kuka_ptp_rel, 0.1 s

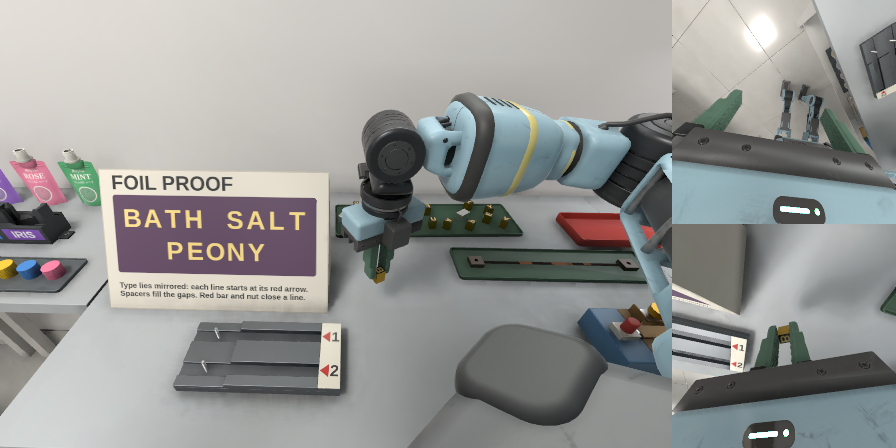R joints 128 71 -92 122 94 -92 64, 431 -335 884, 0 0 -100, -22 -97 0, 16. L joints 157 48 -85 115 126 -107 74, 380 209 1106, -1 0 -100, 0 -100 0, 110. Torso joints 334. Base. Head -40 38. Camera 204 -56 1247, 60 -51 -61, -64 -76 0

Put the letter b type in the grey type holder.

R: PTP_REL {A1 -0.71, A2 -2.98, A3 0.71, A4 0.70, A5 -0.12, A6 0.43, A7 -5.97}
R: GRIP(0.4)
